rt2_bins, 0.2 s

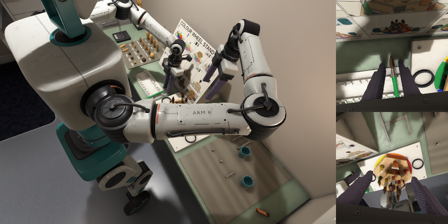R 453 -195 237, -20 17 -97, -64 -77 0, 90. L 443 56 25, -21 3 -98, -13 -99 0, 30. Base. Camera -13 -482 787, 38 44 -82, 77 -63 2

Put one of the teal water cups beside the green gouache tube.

0 128 128 128 128 128 128 75 127 128 126 129 127 128 254 128 128 128
